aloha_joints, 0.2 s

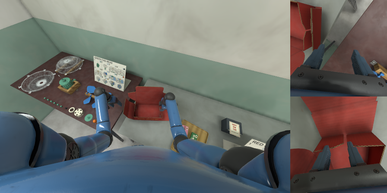R joints -9 10 85 6 -89 -84, 511 -123 83, 9 13 -99, -99 -5 -10, 45. L joints 19 9 94 18 -105 -12, 483 286 137, 7 -29 -95, -3 96 -29, 70. Torso joints 777. Base. Camera 96 6 911, 54 4 -84, 7 -100 0
[0.331, 0.163, 1.646, 0.309, -1.832, -0.213, 0.75, -0.154, 0.170, 1.487, 0.110, -1.545, -1.464, 0.48, 0.777, 0.000, 0.000, 0.000]

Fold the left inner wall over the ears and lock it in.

[0.328, 0.169, 1.638, 0.307, -1.831, -0.210, 0.75, -0.153, 0.181, 1.442, 0.111, -1.534, -1.466, 0.48, 0.776, 0.000, 0.000, 0.000]
